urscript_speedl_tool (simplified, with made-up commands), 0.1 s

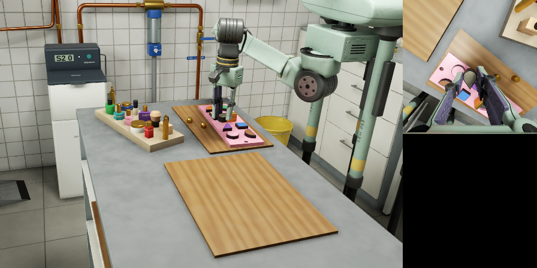R 89 452 1165, -1 100 0, -84 0 55, 28. Base. Camera 545, 2 41 91, 100 -5 0

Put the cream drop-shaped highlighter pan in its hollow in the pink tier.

speedl(in_tool([-0.183, 0.031, 0.007, -0.03, -0.08, -1.21]), a=5)
rq_move(214)
set_base([0.000, 0.000, 0.00])
